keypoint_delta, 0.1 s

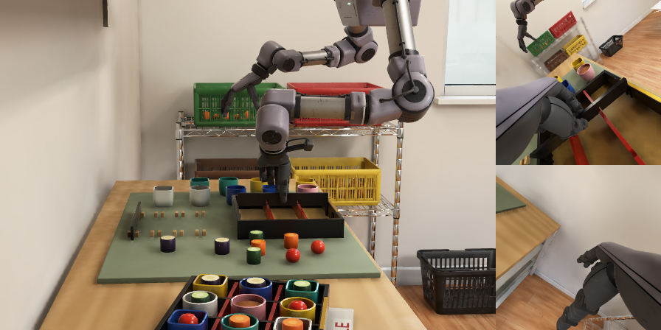R -18 288 2301, 0 100 0, -100 0 -7, 96, tips 15 -12 123, 26 105 124, 5 106 125, -16 106 122, -40 102 103. L 86 407 1635, 5 100 5, -6 5 -100, 1, tips 18 -38 124, 21 -55 124, 5 -53 125, -11 -40 66, -27 -38 60. Base. Camera 478, 0 20 98, 100 0 0

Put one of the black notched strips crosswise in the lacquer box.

R500500500 L499502500503500504502500496t501491497i499505498m500503498l500500500 B500500500
